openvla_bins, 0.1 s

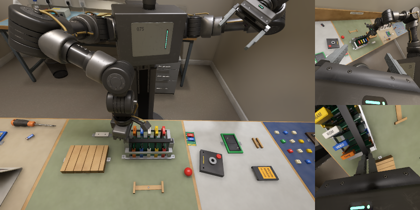R -124 135 587, -7 70 71, -15 69 -70, 8. L 266 -242 503, -70 71 4, -70 -70 15, 110. Base. Camera 639, 7 -70 -71

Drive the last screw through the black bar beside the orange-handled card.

128 128 128 125 160 161 0 128 128 128 128 128 128 255 128 128 128
